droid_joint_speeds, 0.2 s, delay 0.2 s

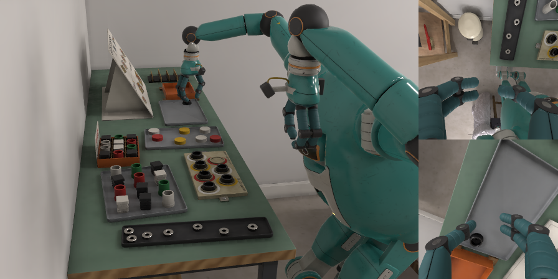R joints 77 117 -70 84 114 -77 -41, 385 -630 63, 1 0 -100, 88 47 1, 41, tips 0 -30 146, 12 28 147, -12 29 147. L joints 114 100 -42 123 -50 115 -27, 320 301 267, 0 0 -100, 0 -100 0, 29, tips 0 23 129, 12 -22 131, -12 -22 131. Torso joints 399. Base. Camera 665 1119 651, -18 -90 -40, -98 19 2

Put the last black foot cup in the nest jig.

[-0.11, -0.31, -0.08, -0.73, 0.09, 0.00, -0.49, 0.67, 0.000, 0.000, 0.000, 0.000, 0.000, 0.000, 0.000, 0.000, 0.000, 0.00, 0.00, 0.00, 0.00, 0.00, 0.00, -0.01, 0.77, 0.000, 0.000, 0.000, 0.000, 0.000, 0.000, 0.000, 0.000, 0.000, 0.000, 0.000, 0.000, 0.00]
